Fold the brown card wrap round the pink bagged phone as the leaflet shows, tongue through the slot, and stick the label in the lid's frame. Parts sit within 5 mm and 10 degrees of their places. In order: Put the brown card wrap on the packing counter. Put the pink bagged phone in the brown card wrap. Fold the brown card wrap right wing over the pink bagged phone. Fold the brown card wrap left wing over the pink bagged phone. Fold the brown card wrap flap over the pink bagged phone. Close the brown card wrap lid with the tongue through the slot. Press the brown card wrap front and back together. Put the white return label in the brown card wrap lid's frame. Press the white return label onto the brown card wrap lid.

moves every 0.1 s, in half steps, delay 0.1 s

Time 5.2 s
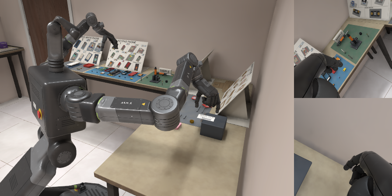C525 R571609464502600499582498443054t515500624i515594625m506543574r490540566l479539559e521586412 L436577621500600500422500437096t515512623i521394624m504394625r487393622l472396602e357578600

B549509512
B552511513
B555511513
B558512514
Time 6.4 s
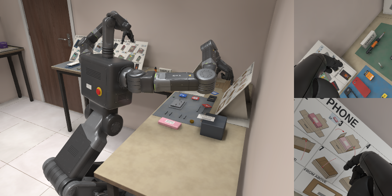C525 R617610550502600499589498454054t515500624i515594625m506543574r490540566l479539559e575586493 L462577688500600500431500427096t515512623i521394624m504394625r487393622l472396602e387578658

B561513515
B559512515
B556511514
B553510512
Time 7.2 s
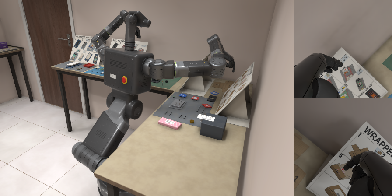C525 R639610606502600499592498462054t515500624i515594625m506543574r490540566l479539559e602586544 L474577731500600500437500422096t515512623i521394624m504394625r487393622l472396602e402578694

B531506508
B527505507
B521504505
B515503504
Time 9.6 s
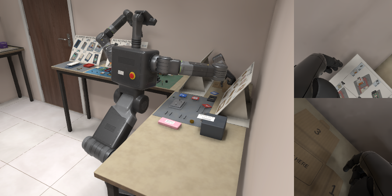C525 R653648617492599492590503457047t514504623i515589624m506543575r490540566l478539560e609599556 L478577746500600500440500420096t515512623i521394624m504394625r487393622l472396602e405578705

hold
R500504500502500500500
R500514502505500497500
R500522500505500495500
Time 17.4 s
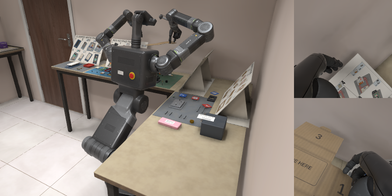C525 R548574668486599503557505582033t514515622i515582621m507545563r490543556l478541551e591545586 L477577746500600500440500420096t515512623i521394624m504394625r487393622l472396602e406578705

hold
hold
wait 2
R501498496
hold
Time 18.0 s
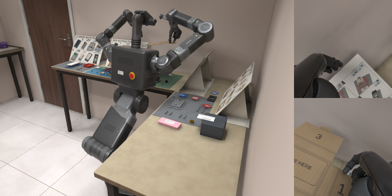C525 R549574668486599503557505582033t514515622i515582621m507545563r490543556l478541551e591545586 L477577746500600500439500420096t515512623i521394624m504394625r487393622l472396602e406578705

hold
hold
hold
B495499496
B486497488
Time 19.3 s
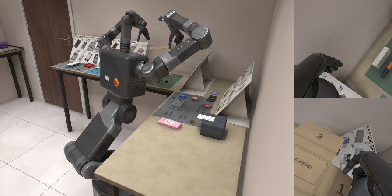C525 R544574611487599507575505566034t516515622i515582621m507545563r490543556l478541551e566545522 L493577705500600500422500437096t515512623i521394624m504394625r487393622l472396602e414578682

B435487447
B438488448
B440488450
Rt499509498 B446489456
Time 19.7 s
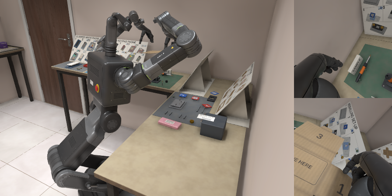C525 R534574575488599509584505554034t516514622i515582621m507545563r490543556l478541551e541545484 L499577675500600500413500450096t515512623i521394624m504394625r487393622l472396602e417578666

B452490461
B461492468
B470493475
B479495482
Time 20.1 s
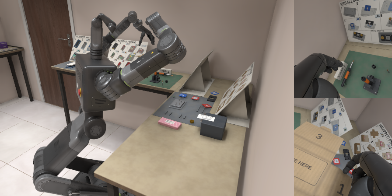C525 R523574553490599510589505545033t515515622i515582621m507545563r490543556l478541551e522545461 L499577656500600500409500459096t515512623i521394624m504394625r487393622l472396602e417578655

B490498491
B497499495
B499497491
B498493482
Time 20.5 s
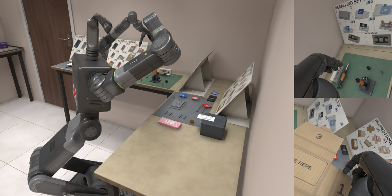C525 R523574549490599510590505542033t515515622i515582621m507545563r490543556l478541551e518545457 L501578653500600500408500462096t515512623i521394624m504394625r487393622l472396602e418578653

B497489472
B495486464
B494484455
B493481448
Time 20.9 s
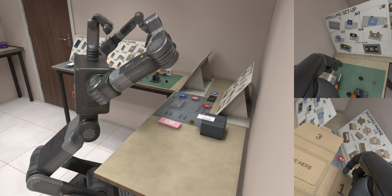C525 R526574531491599511594505533033t515515622i515582621m507545563r490543556l478541551e512545440 L515577637500600500404500472096t515512623i521394624m504394625r487393622l472396602e433578646

B491479440
B490477435
B490475429
B489473425
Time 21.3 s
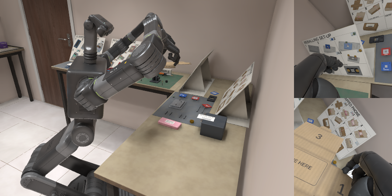C525 R527574500493599513599505513033t515515622i515582621m507545563r490543556l478541551e495545413 L537577606500600500400500491096t515512623i521394624m504394625r487393622l472396602e458578630

B489472422
B488471420
B488471419
B488471419
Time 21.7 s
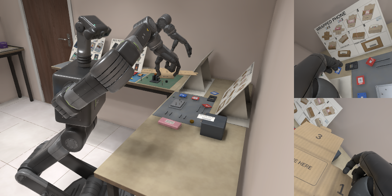C525 R519574461496599514599505489033t515515622i515582621m507545563r490543556l478541551e467545385 L554577561500600500401500515096t515512623i521394624m504394625r487393622l472396602e483578605

B488472420
B488472422
B489473425
B490475430
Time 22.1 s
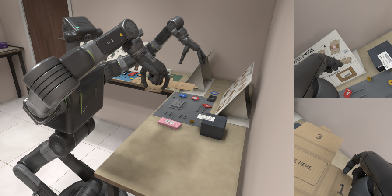C525 R502574426500599515594505466033t515515622i515582621m507545563r490543556l478541551e434545364 L560577515500600500408500538096t515512623i521394624m504394625r487393622l472396602e502578574

B491477436
B492479442
B492482449
B493484455
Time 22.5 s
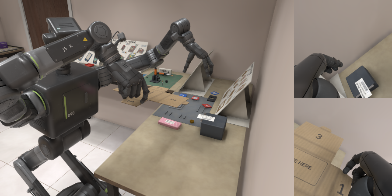C525 R484574403502599515586505450033t515515622i515582621m507545563r490543556l478541551e406545354 L557577480500600500416500554096t515512623i521394624m504394625r487393622l472396602e511578548

B495487464
R498498500 B497491474
B498494483
B499497491
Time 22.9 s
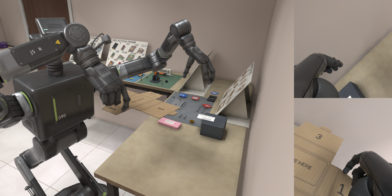C525 R474574393504599514582505442033t515515622i515582621m507545563r490543556l478541551e393545351 L554577463500600500421500561096t515512623i521394624m504394625r487393622l472396602e513578536

hold
hold
hold
hold
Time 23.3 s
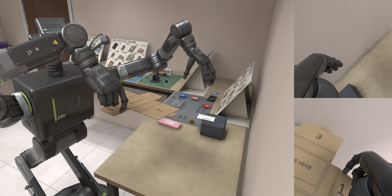C525 R474574393504599514581505442033t515515622i515582621m507545563r490543556l478541551e392545351 L554577463500600500421500562096t515512623i521394624m504394625r487393622l472396602e513578535

hold
R512524509500496500500 L494516501500488500500t500497501i500503501m500504500r500504500l500503502
R532552521500494498500t501508498 L494538508500474500500t500491501i500509501m500509500r500510500l500507504
R548578532500490498500 L493558512500462500500t500488501i500511501m500512500r500512500l500509504
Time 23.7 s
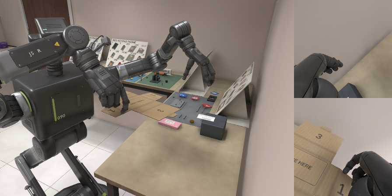C525 R477579395503599514583505444033t515515622i515582621m507545563r490543556l478541551e395547351 L553581463500600500416500555095t515509624i521399625m504398625r488398622l472399604e513579537

R554586537500490498500 L491564512500456500500t500494500i500505500m500505500r500505500l500505502
R557592540498488499500e562530510 L489568513500454500500t500496500i500504500m500505500r500505500l500502501
R554592539498488499500e563532514 L487568515500454500500t500497500i500502500m500501500l500502501
R554594537499488496500e561534517 L486566518500454500500t500491501i500505500m500503500
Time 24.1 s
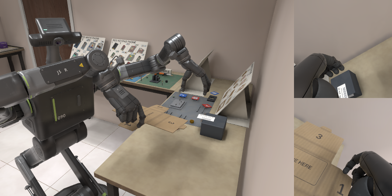C525 R489597402503599513587504451034t515515622i515582621m507545563r490543556l478541551e407553353 L552595466500600500404500526079t515500624i521406626m504406625r488406622l472404607e512584541

R553596535499490496500 L486564520500454500500t500499500i500499500m500501500
R551598533499490496500 L485564522502454500500t500493500i500503500m500503500
R546600530500488498500 L483564524502454500500t500503500i500500499m500501500
R536606524500488498500 L480562527500454500500i500501500
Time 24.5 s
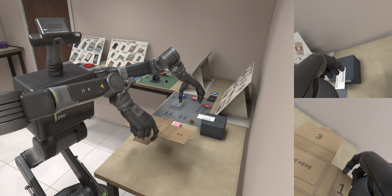C525 R500618409503599512591503458034t515515622i515582621m507545563r490543556l478541551e420562357 L549609471500600500400500494071t515494625i521409625m504408625r488407622l472407607e511587543

R525608519499488496500e539558509 L479560532500454500500t500504500i500499500
R512608509499490496500e525552502 L476556536500454500500
R502598501500492498500 L474552539500454500500
R498584499496494499500 L471546544500452500500
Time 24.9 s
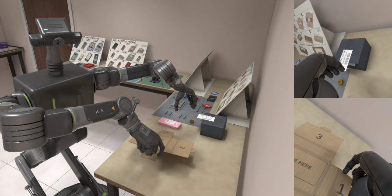C525 R503639412503599512594501465034t515515622i515582621m507545563r490543556l478541551e425573357 L545621478501600499407500463075t515498625i521408625m504408625r488407622l472407607e510590545

R498570500492498502500 L470544548500452502500e490492517
R499554502488500503500 L469538552500454502500e485474524
R499542502486500503500 L468532555500454500500e484466526
R498530500486500503500 L466534555500454500500e485472522
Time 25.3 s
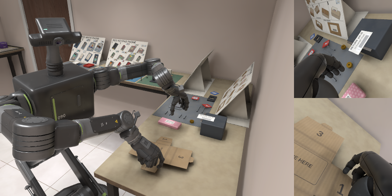C525 R503652412501600505594501466034t515515622i515582621m507545563r490543556l478541551e430579360 L539630488500600499424500435075t515498625i521408625m504408625r488407622l472407607e507587549

R498520500489500505500e513502513 L467532553502454500500e484474520
R498510500492500502500e511500514 L471528544502462501500e485482516
R496506501496500501500 L479520534500472502500e489492513
L488510519500484500500e492496508
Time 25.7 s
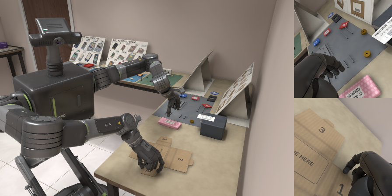C525 R503655412499600499594501466034t515515622i515582621m507545563r490543556l478541551e432580363 L534636498500600500445500417075t515498625i521408625m504408625r488407622l472407607e504583553

hold
L496498499
hold
hold
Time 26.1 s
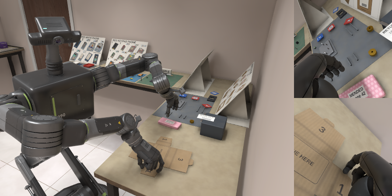C525 R503655412499600499594501466034t516515622i515582621m507545563r490543556l478541551e432580363 L534636499500600500447500415075t515498625i521408625m504408625r488407622l472407607e504583553

hold
hold
L496494499
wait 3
Rt502507499i501491499
Rt499502500i500497500
Rt501499501i500501501
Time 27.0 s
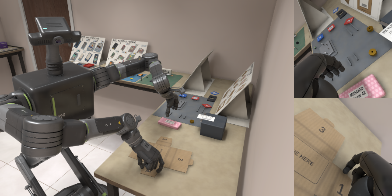C525 R503655412499600499594501466034t516514622i515582621m507545563r490543556l478541551e432580363 L533636498500600500447500415075t515498625i521408625m504408625r488407622l472407607e504583553

Ri500502503
Rt501498501i500503504
hold
Ri500501502
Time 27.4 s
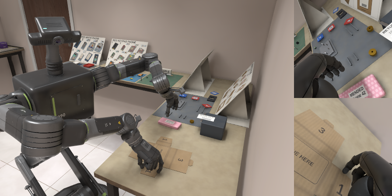C525 R503654412499600499594500466036t516513623i515583625m507545563r490543556l478541551e432579363 L533636498500600500447500415075t515498625i521408625m504408625r488407622l472407607e504583553

Rt499500500
Ri500502501
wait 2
R498496499t500499500i501505501 L494514501500498500500
R498488499i501506501 L490532502
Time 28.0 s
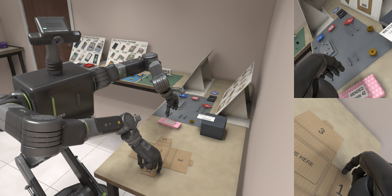C525 R503654412500600499594500466036t515513623i515583626m507545563r490543556l478541551e432579363 L533636498500600500447500415075t515498625i521408625m504408625r488407622l472407607e504583553

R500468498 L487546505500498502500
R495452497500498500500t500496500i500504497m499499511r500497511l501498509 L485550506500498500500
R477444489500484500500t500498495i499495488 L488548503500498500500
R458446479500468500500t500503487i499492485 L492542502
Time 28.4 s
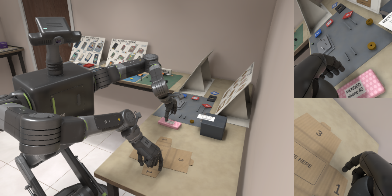C525 R503648412499600499595500467040t516511623i516588625m506543569r490541561l479540555e429575361 L531646499500600500448500414075t515498625i521408625m504408625r488407622l472407607e504586553

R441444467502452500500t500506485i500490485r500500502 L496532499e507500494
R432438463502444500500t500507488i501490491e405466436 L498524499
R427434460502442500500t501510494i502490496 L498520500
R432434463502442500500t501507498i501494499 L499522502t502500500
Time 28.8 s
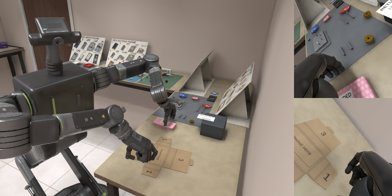C525 R491636405500600499600500500026t516518607i516574608m506544574r490540566l479539560e410568348 L531650499500600499448499414075t513498624i521408625m504408625r488407622l472407607e504585553

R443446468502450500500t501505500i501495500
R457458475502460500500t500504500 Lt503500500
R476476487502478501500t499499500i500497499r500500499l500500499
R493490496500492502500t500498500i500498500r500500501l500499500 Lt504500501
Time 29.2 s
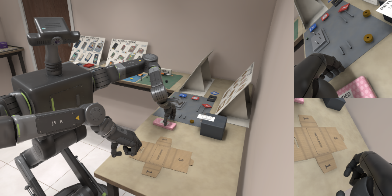C525 R480626399501600500595499531016t517525607i517568608m506544574r490540566l479539560e396568341 L531651499499600497449497414076t513498624i521408625m504408625r488407622l472407607e504586553

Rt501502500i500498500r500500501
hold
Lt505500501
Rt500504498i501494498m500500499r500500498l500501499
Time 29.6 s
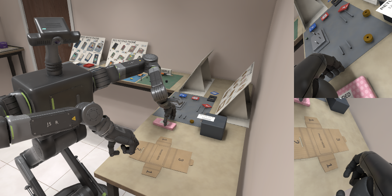C525 R480626399501600500594500533014t517526607i517567608m506544574r490540567l479538560e396568341 L531651499499600497448497414076t513499624i521408625m504408625r488407622l472407607e504586553

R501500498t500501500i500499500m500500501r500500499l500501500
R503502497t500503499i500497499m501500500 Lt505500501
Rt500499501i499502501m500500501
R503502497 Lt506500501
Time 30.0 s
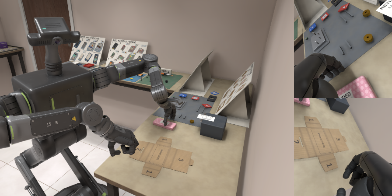C525 R480626399500600500595500533009t517529606i518564607m506543574r490540566l478539560e396568341 L531651499499600497448497414076t514498624i521408625m504408625r488407622l472407607e504586554

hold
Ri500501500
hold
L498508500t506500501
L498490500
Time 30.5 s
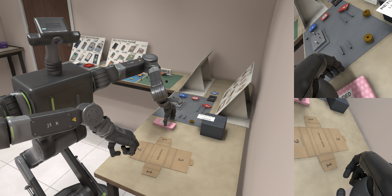C525 R480626399500600500595500533012t517528606i518566608m506543574r490540566l478539560e396568341 L531651499499600497448497414075t515498624i521408625m504408625r488407622l472407607e504586554

L491474498
L480466494505502497500t504500501
L466470494503504497500t498500500
L459486491t496500499
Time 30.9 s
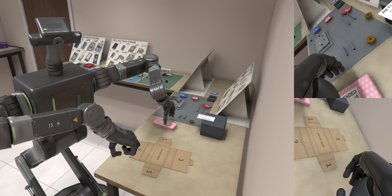C525 R481626398500600500595500533012t517528606i518566608m506543574r490540566l478539560e396568341 L528646499500600500447500415076t520499625i521408625m504408625r488407622l472407607e504585553

L466498494502504500500t495500499
L481502496
L494500499
hold
